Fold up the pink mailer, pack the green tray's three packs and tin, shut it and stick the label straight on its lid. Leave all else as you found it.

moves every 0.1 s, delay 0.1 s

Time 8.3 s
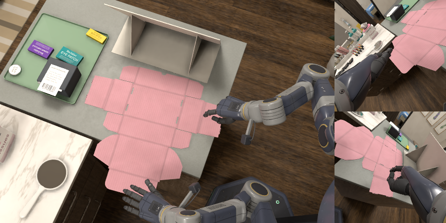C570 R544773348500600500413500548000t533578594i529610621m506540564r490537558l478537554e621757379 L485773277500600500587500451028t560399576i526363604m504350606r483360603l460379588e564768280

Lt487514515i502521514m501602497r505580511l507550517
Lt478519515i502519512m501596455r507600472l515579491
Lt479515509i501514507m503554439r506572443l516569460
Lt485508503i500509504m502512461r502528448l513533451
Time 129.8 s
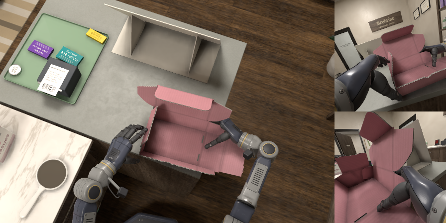C570 R530793344414552501477460589096t520487623i522603625m504607626r487607622l472605602e547776254 L472777326554576537478555419096t515512623i521395624m504393625r487393622l472396602e426781216

Li501502501
Li501501500
hold
Li501502500
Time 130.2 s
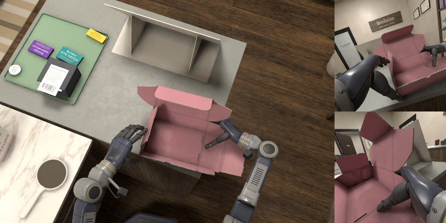C570 R530793344414552501477460589096t520487623i522603625m504607626r487607622l472605602e547776254 L472777326554576537478555419096t515512623i521397625m504393625r487393622l472396602e426781216

hold
Li501498499
Li501497499
Li500496498
Li500495498
hold
Li501495498
Li501494498
hold
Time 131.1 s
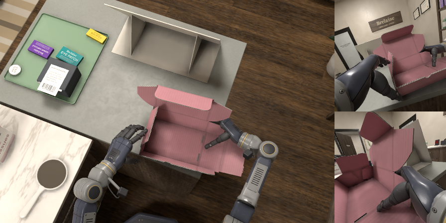C570 R530793344414552501477460589096t520487623i522603625m504607626r487607622l472605602e547776254 L472777326554576537478555419096t515512623i521397625m504393625r487393622l472396602e426781216

Li501494498
hold
hold
Li501500500
